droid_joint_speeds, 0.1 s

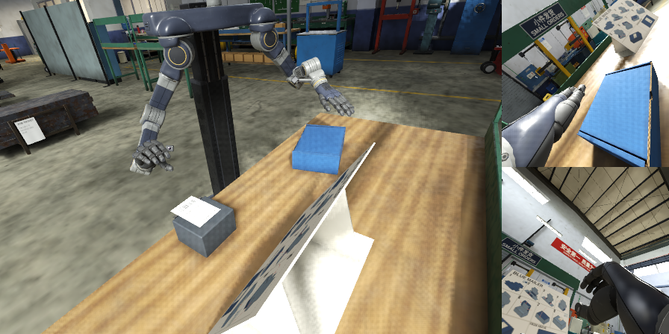R joints -56 -35 79 78 0 57 50, 437 -464 174, 98 13 -12, 13 -12 98, 26, tips 15 27 124, 21 67 125, 4 68 126, -13 68 121, -28 70 110. L joints 80 43 -93 119 30 -59 19, 479 198 114, 25 -7 -97, -93 25 -26, 29, tips 55 -104 74, 26 -143 96, 4 -153 102, -18 -145 97, -39 -121 88. Torso joints 576. Base. Camera 1083 -631 521, -70 48 -53, 61 79 -8

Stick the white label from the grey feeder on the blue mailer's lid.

[-0.42, -0.33, 0.30, -0.30, -0.37, 0.11, 0.34, 0.73, 0.000, 0.000, 0.000, 0.000, 0.000, 0.000, 0.000, 0.000, 0.000, 0.000, 0.000, 0.000, 0.000, 0.000, 0.000, -0.01, 0.01, 0.02, 0.01, 0.01, -0.02, 0.01, 0.69, 0.000, 0.000, 0.000, 0.000, 0.000, 0.000, 0.000, 0.000, 0.000, 0.000, 0.000, 0.000, 0.000, 0.000, 0.000, -0.005, 0.000, 0.000, 0.00]
